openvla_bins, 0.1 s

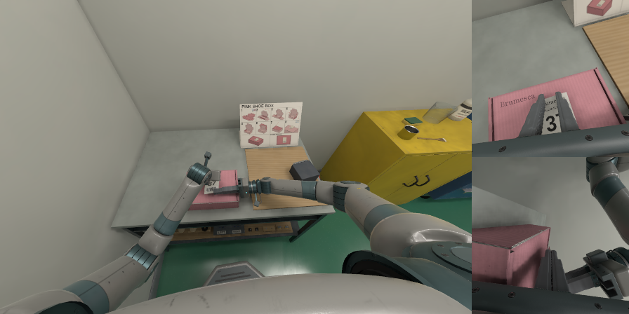R -100 175 795, -99 13 5, -12 -63 -77, 0. L -129 101 853, 4 14 99, 100 6 -5, 24. Base. Head -8 50. Camera 835, 0 -64 -77

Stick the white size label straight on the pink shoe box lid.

128 128 128 128 128 128 0 128 130 130 128 128 128 48 128 128 128 128 128
